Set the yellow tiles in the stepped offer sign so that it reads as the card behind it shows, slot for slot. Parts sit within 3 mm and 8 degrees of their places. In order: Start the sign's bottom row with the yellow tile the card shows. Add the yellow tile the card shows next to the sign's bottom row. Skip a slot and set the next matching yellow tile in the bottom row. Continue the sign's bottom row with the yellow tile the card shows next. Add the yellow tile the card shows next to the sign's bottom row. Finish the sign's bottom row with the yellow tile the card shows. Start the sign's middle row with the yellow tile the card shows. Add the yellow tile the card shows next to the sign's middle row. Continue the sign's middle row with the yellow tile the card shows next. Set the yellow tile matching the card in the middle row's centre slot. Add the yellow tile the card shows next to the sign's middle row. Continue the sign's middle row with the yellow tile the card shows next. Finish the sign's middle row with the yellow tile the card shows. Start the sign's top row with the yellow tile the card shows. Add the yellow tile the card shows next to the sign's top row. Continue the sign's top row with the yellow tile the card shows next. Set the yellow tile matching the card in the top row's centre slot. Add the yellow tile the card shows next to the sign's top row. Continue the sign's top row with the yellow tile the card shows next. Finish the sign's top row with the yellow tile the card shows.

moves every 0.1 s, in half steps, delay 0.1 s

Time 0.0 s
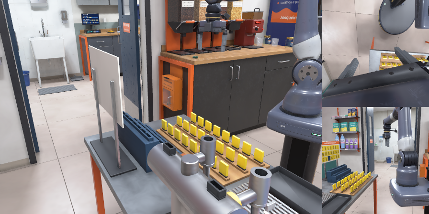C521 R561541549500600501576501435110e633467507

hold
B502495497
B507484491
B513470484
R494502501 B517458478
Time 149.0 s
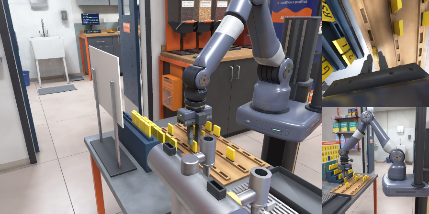C521 R529607446499600500587500549020e574484476

hold
hold
R500498500500500500480
hold
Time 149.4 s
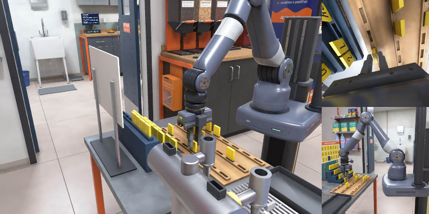C521 R529609446499600500587500549020e574485476

hold
hold
hold
hold
R500476502
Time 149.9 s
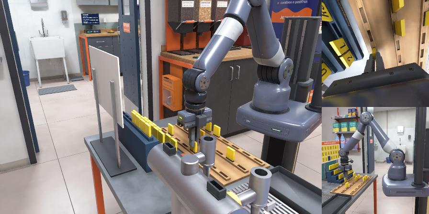C521 R529609446499600500587500549007e574485476

R495454503
R475440511
R451436517
R433434521
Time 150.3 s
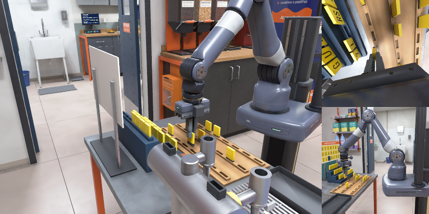C521 R525599447499600500587500549007e576482479

R427434524
R427436524
R427438524
R425438523
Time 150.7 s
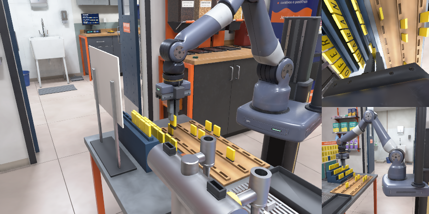C521 R509584452500600500587500549007e574481484

R427440524
R427438524
R427438524
R427438524500500502500
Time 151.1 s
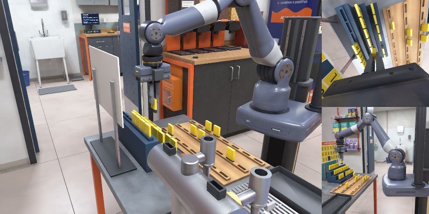C521 R495572457500600501587500549007e568484487

R425442523
R429468520
R434500518
R461546507
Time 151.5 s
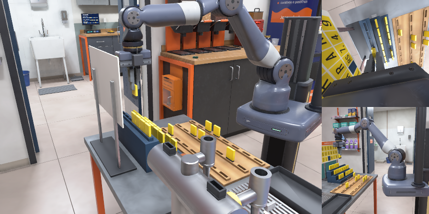C521 R479561462499600501587500548007e559492488

R486576499
R501576496
R503558497
R502536499
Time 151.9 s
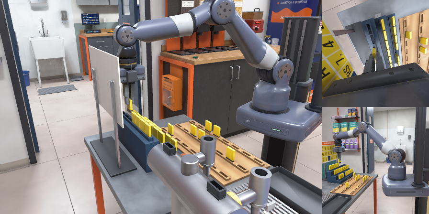C521 R473576462499600501587500549007e553499487

R502518500
R502506500
hold
hold
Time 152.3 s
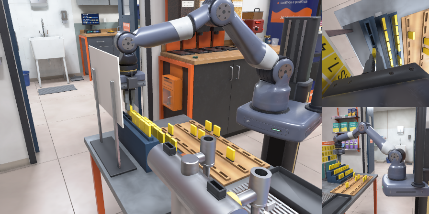C521 R473580462499600501587501549007e552500486

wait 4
R504496501
hold
R502498500
hold
hold
R501502502
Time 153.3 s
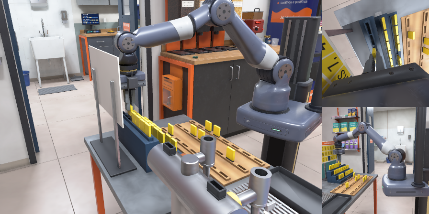C521 R474580462499600501587501549007e552500486

R501506502
R501512502
R502514500
R502514500
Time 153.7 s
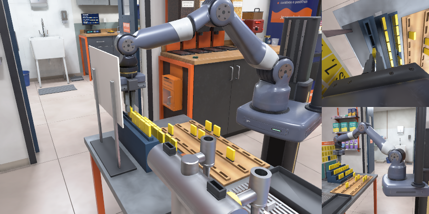C521 R473582462499600501587501549007e552500486

R502514500
R501508502
hold
R501500502
hold
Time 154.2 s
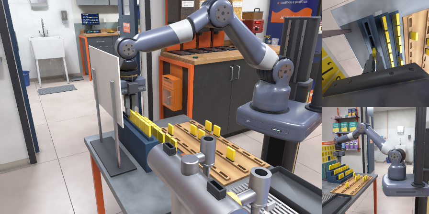C521 R473585462499600500587501549007e551501486

R502500500500500500513
hold
hold
hold
R501494502
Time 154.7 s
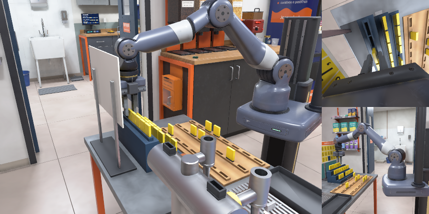C521 R473585462499600501587501549020e551501486

R501474502
R504450501
R520432501
R540434503
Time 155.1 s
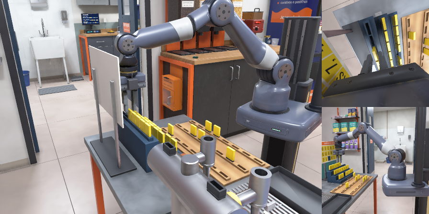C521 R474580462499600500587501549020e552499487

R568474506
R593518507
R603542510
R603548510
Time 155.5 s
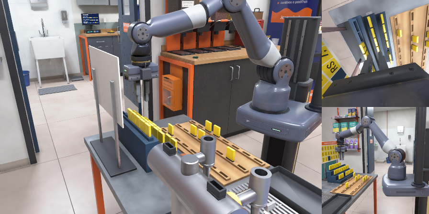C521 R485573463499600500587501549020e564487489

R603550510
R601548507
R599546509
R601548509500500498500
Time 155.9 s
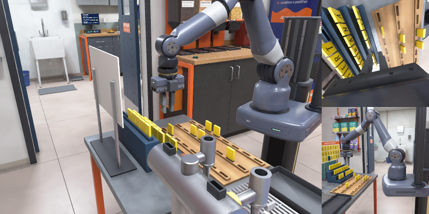C521 R510585464498600500587501549020e575479490

R599546509
R593546507
R576540508
R554530504
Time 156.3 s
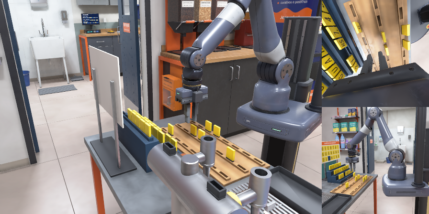C521 R531596466499600500587501549020e583475490

R534522504
R518514502
hold
hold
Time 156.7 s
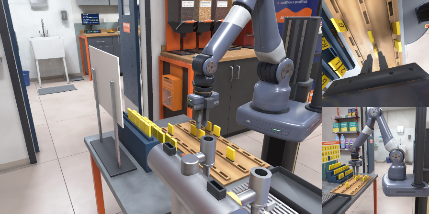C521 R539601466499600500587501549020e584475489

hold
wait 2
R498502501
hold
R500500500
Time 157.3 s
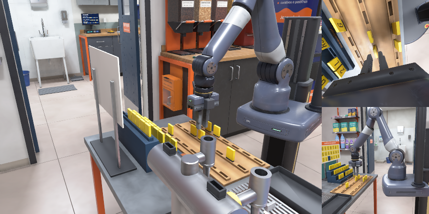C521 R539602466499600500587500549020e584475489

hold
hold
R502516500
R502534500
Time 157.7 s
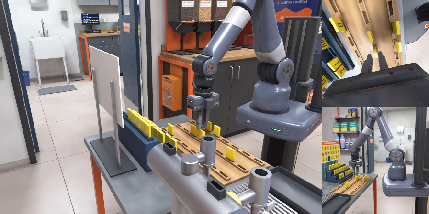C521 R539602466499600500587500549020e583475489

R502534500
R501522502
R501510502
hold
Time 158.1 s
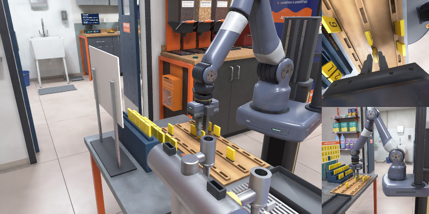C521 R539609466500600500587500549020e579478486

hold
R500500500500500500480
hold
hold
R501498502
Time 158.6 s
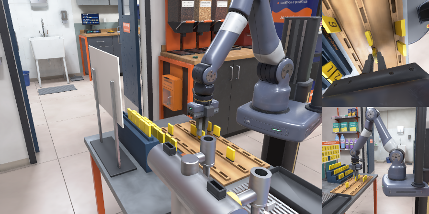C521 R539609466500600500587500549009e578478486

hold
hold
hold
hold
R498476500
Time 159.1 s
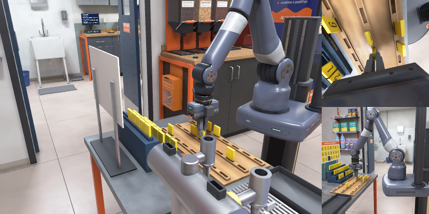C521 R539609466499600500587500549007e579478486

R492452500
R467440502
R437436506
R416438507
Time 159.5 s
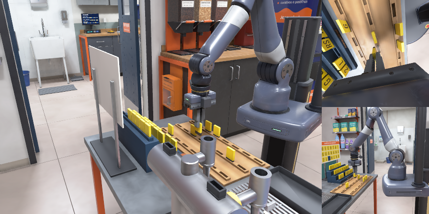C521 R536600466499600500587501549007e583475489

R412442506
R408442505
R408440505
R408442507
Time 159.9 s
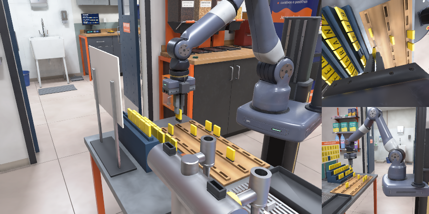C521 R515585468500600501587500549007e579476492

R408442507
R412444506
R410440508498500501500
R412442508
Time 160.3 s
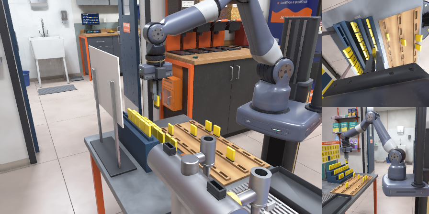C521 R495572470500600500587500549007e571481492

R412446508
R406456505
R411478504
R441530498
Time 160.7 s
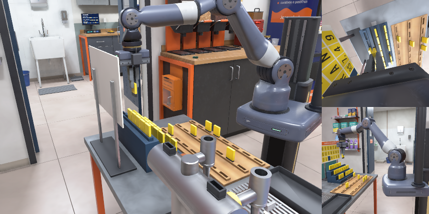C521 R475562471500600500588500548007e558491492

R474576496
R495580495
R501562496
R500538498
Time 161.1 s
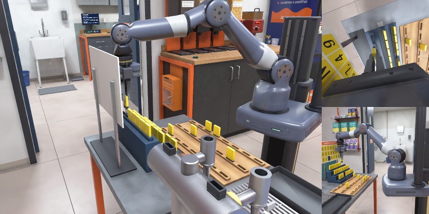C521 R469575470500600500587500548007e550501491

R502522499
hold
hold
hold
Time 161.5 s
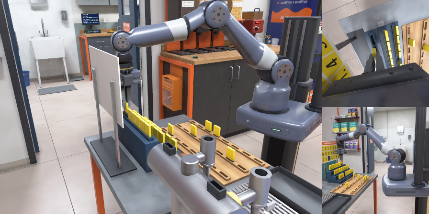C521 R469580470499600500587501548007e549502490

hold
hold
R504498501
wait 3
R501502502
R501506502
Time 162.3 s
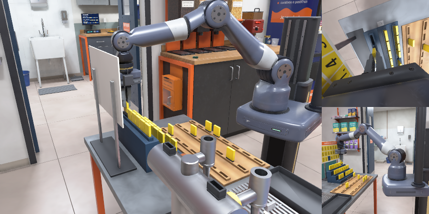C521 R469580470499600500587501548007e549502490

R501510502
R502512500
R502514500
R501516502
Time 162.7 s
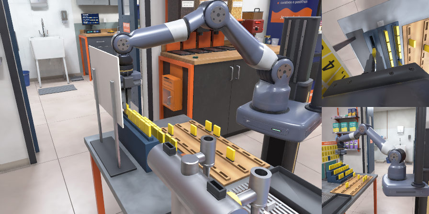C521 R469582470499600500587501548007e549502490

hold
R504502501
hold
R502498500
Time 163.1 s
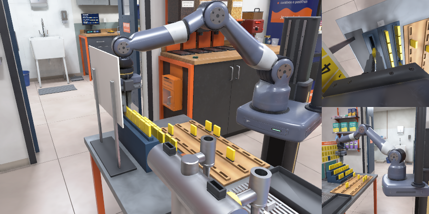C521 R469584470499600500587501548007e549503490

R502498500500500500513
hold
hold
hold
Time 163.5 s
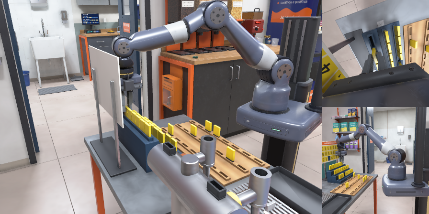C521 R469585470499600500587501548019e549503490

R501494502
R500474502
R504450499
R529442488
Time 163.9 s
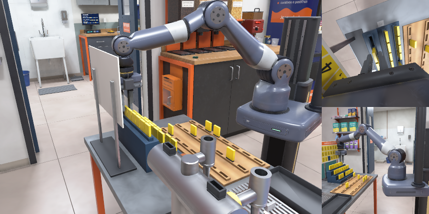C521 R469582470499600500587501548020e549502490

R558450479
R581482468
R597512463
R601528462
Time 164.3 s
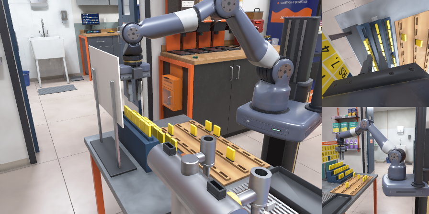C521 R477573467499600500587501548020e558492489

R599530462
R602532460
R599532462500500498500
R599532462
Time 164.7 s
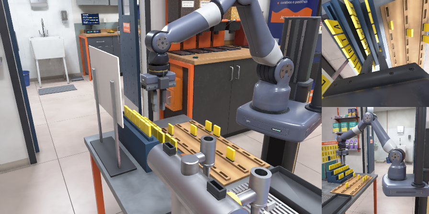C521 R502581456499600500587501549020e571482486

R599532462
R600532460
R597530461500500500500
R599532462
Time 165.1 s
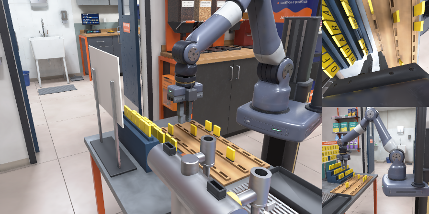C521 R521587448499600500587501549020e581478483

R599532462
R597532461500500498500
R593530464
R577526471
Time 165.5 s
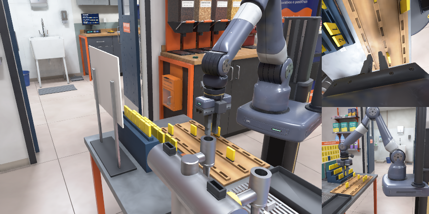C521 R545596438499600501587501549020e588476478

R556522478
R534518487
R515512495
R506504499
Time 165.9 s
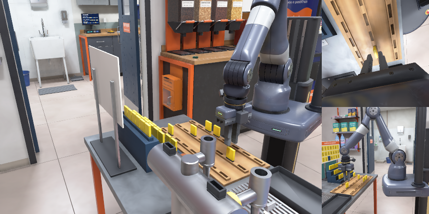C521 R558601432499600501587500549020e592477473

hold
hold
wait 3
R498500501
hold
